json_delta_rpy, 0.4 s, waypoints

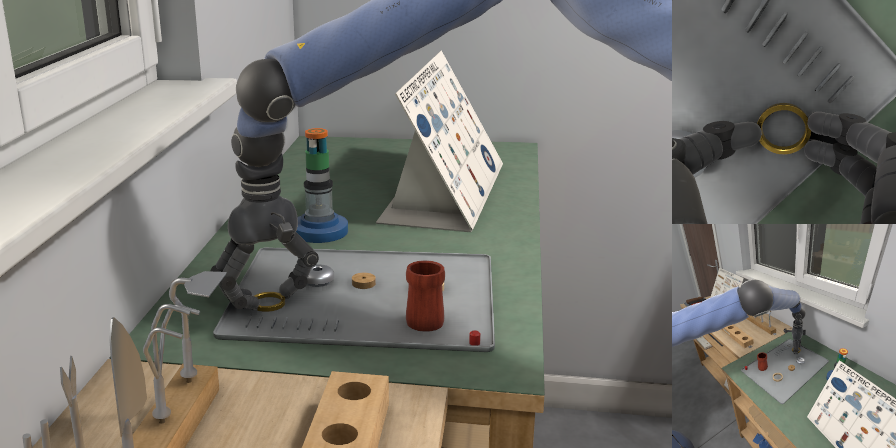R 565 -897 14, 0 0 -100, 100 -2 0, 43, tips 0 -33 160, 15 32 161, -15 32 161. Base. Camera 1051 274 647, -43 -82 -37, -88 48 -3

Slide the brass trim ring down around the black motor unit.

{"arm": {"position": {"x": -0.5, "y": -0.7, "z": -3.4}, "grip": 0.29, "thumb": {"thumb_x": 0.0, "thumb_y": -1.4, "thumb_z": 1.7}, "index": {"index_x": 0.0, "index_y": 0.0, "index_z": -2.0}, "middle": {"middle_x": 0.0, "middle_y": 0.0, "middle_z": -2.0}}, "base": {"forward": -0.1, "left": 0.0, "turn_left": 0.0}}
